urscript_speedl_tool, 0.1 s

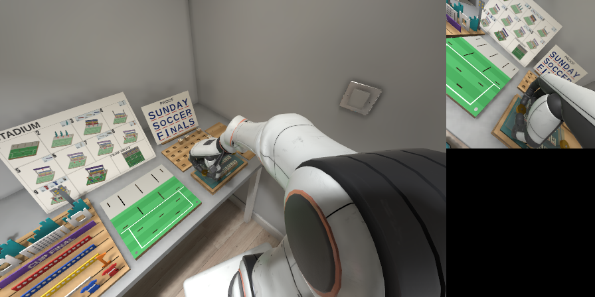R -68 598 468, 0 100 -1, -80 0 61, 9, tips 23 45 154, 25 88 154, 9 62 99, -14 57 89, -30 57 79. Camera 637, 0 70 72, 100 0 0

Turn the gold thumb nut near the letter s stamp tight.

speedl(in_tool([-0.001, -0.004, 0.002, -0.03, -0.02, 0.33]), a=5)
rq_move(255)
set_thumb([0.000, 0.000, 0.000])
set_index([0.000, 0.000, 0.000])
set_middle([0.000, 0.001, -0.015])
set_ring([0.000, 0.005, -0.012])
set_little([-0.004, 0.003, -0.011])
